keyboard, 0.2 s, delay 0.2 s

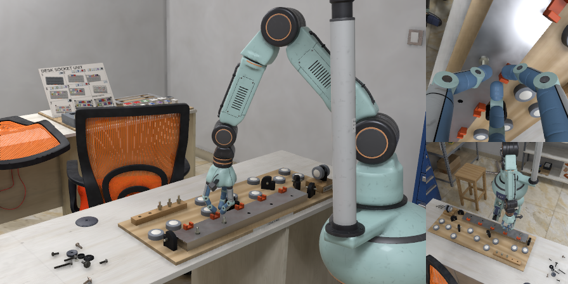R 31 660 1406, -5 100 7, -66 -8 74, 15, tips 0 -15 146, 13 8 146, -13 7 146. Base. Camera 748, 0 30 95, 100 -2 0

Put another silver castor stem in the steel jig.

> a40 r1 w20 k1 l1
